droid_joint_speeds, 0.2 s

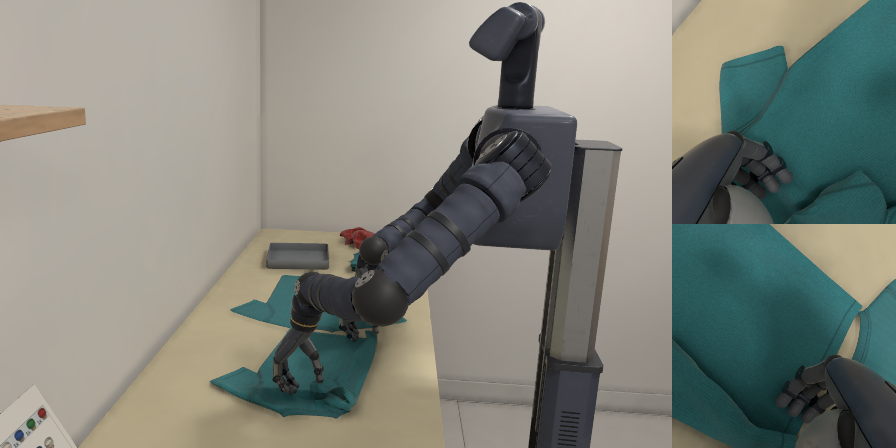R joints 27 46 -69 109 31 -73 67, 361 -180 36, -42 3 -91, 90 -6 -42, 44, tips 15 18 124, 21 76 125, 4 76 125, -12 76 122, -27 79 109. L joints 45 32 -80 90 41 -70 59, 456 117 40, -42 3 -91, -91 6 42, 44, tips 15 -17 125, 22 -76 125, 4 -76 126, -12 -77 121, -28 -79 109. Torso joints 849. Base. Camera 203 1395 726, 15 -96 -24, -99 -16 3

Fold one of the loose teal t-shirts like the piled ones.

[0.02, -0.02, 0.01, -0.03, 0.03, -0.01, -0.03, 0.54, 0.000, 0.000, 0.000, 0.000, 0.000, 0.000, 0.000, 0.000, 0.000, 0.000, 0.000, 0.000, 0.000, 0.000, 0.000, 0.01, 0.00, 0.01, -0.02, 0.02, 0.00, -0.02, 0.54, 0.000, 0.000, 0.000, 0.000, 0.000, 0.000, 0.000, 0.000, 0.000, 0.000, 0.000, 0.000, 0.000, 0.000, 0.000, 0.000, 0.000, 0.000, 0.00]
